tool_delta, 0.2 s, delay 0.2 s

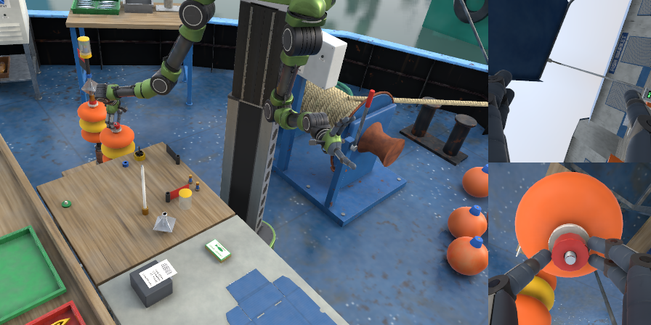R -555 1305 1857, 1 100 -1, -28 -1 -96, 42, tips 0 -30 145, 12 29 146, -12 29 146. L 410 747 1068, 25 -58 -77, 18 81 -56, 126, tips 0 75 145, 12 -74 147, -12 -74 147. Base. Camera 2178, 6 63 78, 100 -10 0

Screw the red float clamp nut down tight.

R500499500501500380493t500503500i500496500m500496500 L500499500500500500500 B500500500
